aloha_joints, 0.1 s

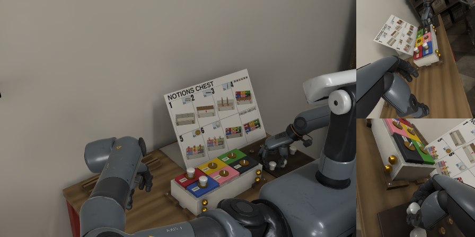R joints 92 98 -117 117 115 -22 -30, 508 -334 33, 0 0 -100, 72 70 0, 24, tips 16 25 124, 25 64 125, 6 66 125, -13 40 66. L joints 90 116 -83 136 125 -50 -28, 438 260 209, 1 0 -100, -52 85 0, 66, tips 17 -6 124, 27 -88 125, 6 -88 125, -13 -40 67. Torso joints 591. Base. Camera -333 623 936, 73 -47 -50, -54 -84 0
[1.575, 2.028, -1.450, 2.375, 2.183, -0.879, -0.488, 0.68, 0.017, -0.006, 0.124, 0.027, -0.088, 0.125, 0.006, -0.088, 0.125, -0.013, -0.040, 0.067, 1.605, 1.711, -2.048, 2.046, 2.008, -0.389, -0.525, 0.25, 0.016, 0.025, 0.124, 0.025, 0.064, 0.125, 0.006, 0.066, 0.125, -0.013, 0.040, 0.066, 0.591, 0.000, 0.000, 0.000]

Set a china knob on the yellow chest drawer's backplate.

[1.575, 2.028, -1.450, 2.375, 2.183, -0.879, -0.488, 0.69, 0.017, -0.006, 0.124, 0.028, -0.088, 0.125, 0.006, -0.088, 0.125, -0.013, -0.040, 0.067, 1.604, 1.711, -2.048, 2.045, 2.009, -0.389, -0.525, 0.20, 0.016, 0.024, 0.124, 0.025, 0.062, 0.125, 0.006, 0.061, 0.125, -0.013, 0.040, 0.066, 0.591, 0.000, 0.000, 0.000]
